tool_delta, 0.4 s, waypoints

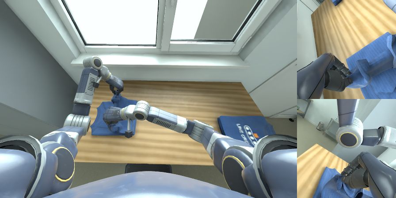R -218 538 200, -40 92 0, -91 -40 10, 0, tips 13 40 125, 21 51 126, 1 51 125, -13 47 122, -28 49 109. L -216 539 410, -25 97 0, -97 -25 -4, 1, tips 16 -36 125, 21 -53 126, 1 -51 125, -12 -47 122, -28 -49 109. Base. Head 0 56. Camera 1519, 0 83 56, 100 0 0

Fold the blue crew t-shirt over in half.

R497460420512499505501t507538479i498477489m503490494r500501500l500501500 L504450429506501497499t504461480i498524489m503510495r500500500l500500500 B500500500
